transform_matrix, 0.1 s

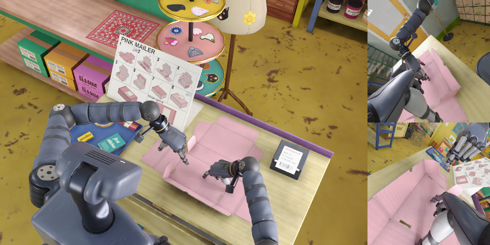R 542 -77 872, 2 1 -100, -1 100 1, 74, tips 15 -15 121, 15 104 124, 6 44 75, -10 40 66, -21 39 60. L 493 96 980, 7 6 -100, -8 100 5, 72, tips 15 12 123, 15 -105 124, 6 -44 74, -10 -41 66, -21 -39 59. Base. Camera -199 -405 2190, 54 35 -76, 56 -83 1
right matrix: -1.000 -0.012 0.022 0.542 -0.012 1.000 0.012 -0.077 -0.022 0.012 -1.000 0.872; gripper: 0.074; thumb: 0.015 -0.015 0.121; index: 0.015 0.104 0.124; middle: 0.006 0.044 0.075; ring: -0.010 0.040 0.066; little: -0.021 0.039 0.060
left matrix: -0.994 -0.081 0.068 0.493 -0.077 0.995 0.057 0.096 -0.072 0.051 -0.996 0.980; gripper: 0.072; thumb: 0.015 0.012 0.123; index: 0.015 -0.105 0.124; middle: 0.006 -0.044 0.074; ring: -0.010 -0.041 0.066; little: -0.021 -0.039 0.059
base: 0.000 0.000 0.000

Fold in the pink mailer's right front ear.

right matrix: -1.000 -0.024 0.004 0.540 -0.024 1.000 0.000 -0.081 -0.004 0.000 -1.000 0.851; gripper: 0.059; thumb: 0.014 -0.007 0.123; index: 0.019 0.092 0.127; ring: -0.011 0.040 0.066
left matrix: -0.999 -0.053 0.009 0.523 -0.053 0.999 0.003 0.069 -0.010 0.003 -1.000 0.973; thumb: 0.015 0.012 0.122; index: 0.015 -0.106 0.123; middle: 0.006 -0.044 0.075; little: -0.022 -0.039 0.060
